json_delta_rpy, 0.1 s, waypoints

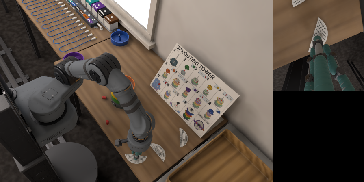R 293 -340 55, 0 0 -100, 30 -96 0, 21. Base. Camera -21 -618 1092, 41 44 -80, 79 -61 8

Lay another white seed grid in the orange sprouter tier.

{"arm": {"position": {"x": 1.0, "y": 0.5, "z": 0.5}, "rotation": {"roll": -0.1, "pitch": 0.1, "yaw": 0.0}}, "base": {"forward": -0.1, "left": 0.2, "turn_left": 0.0}}
